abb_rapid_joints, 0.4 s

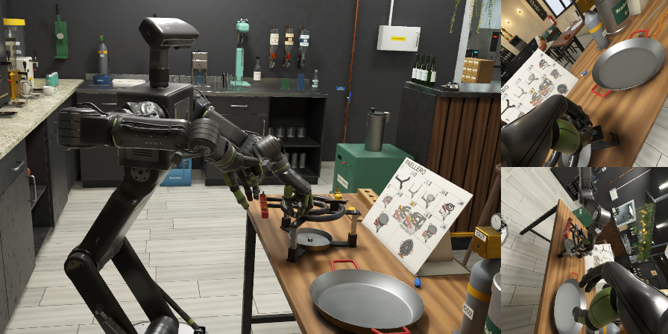R joints 37 101 -36 99 140 -63 -95, 404 -432 315, 42 2 -91, 16 98 10, 34, tips 15 22 124, 24 72 126, 6 71 125, -10 41 66, -21 39 60. L joints 60 -2 -68 86 21 -94 65, 502 -108 164, -1 0 -100, -100 8 1, 6, tips 14 -37 124, 23 -55 125, 6 -61 124, -10 -43 56, -22 -42 50. Torso joints 457. Base. Camera 585 -1559 734, -15 95 -28, 98 17 5
T_ROB_R: MoveAbsJ [37.1,101.2,-35.7,99.3,140.2,-62.8,-95.3], vmax, fine, tool0;
T_ROB_R: g_MoveTo 34.5;
T_ROB_R: Set_thumb [15.3,22.0,124.2];
T_ROB_R: Set_index [23.8,71.6,125.7];
T_ROB_R: Set_middle [5.8,71.3,125.2];
T_ROB_R: Set_ring [-10.0,40.7,66.4];
T_ROB_R: Set_little [-21.1,38.8,59.8];
T_ROB_L: MoveAbsJ [59.6,-2.3,-67.7,85.9,21.4,-94.1,65.1], vmax, fine, tool0;
T_ROB_L: g_MoveTo 5.8;
T_ROB_L: Set_thumb [14.0,-37.4,123.7];
T_ROB_L: Set_index [23.1,-55.0,125.1];
T_ROB_L: Set_middle [5.5,-61.5,123.9];
T_ROB_L: Set_ring [-9.8,-42.7,55.8];
T_ROB_L: Set_little [-21.9,-41.8,50.4];
Set_torso [457.0];
Set_base [0.0,0.0,0.0];

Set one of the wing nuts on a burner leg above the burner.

T_ROB_R: g_MoveTo 34.9;
T_ROB_R: Set_thumb [15.7,21.3,124.1];
T_ROB_R: Set_middle [6.6,72.0,125.5];
T_ROB_R: Set_ring [-10.1,40.7,65.8];
T_ROB_R: Set_little [-20.8,38.7,59.8];
T_ROB_L: MoveAbsJ [57.7,-1.3,-69.0,87.7,18.6,-91.6,66.9], vmax, fine, tool0;
T_ROB_L: g_MoveTo 0.0;
T_ROB_L: Set_thumb [14.7,-54.4,117.0];
T_ROB_L: Set_index [21.8,-48.9,122.4];
T_ROB_L: Set_middle [5.4,-49.9,118.5];
T_ROB_L: Set_ring [-9.9,-43.0,55.8];
T_ROB_L: Set_little [-21.5,-41.8,50.3];
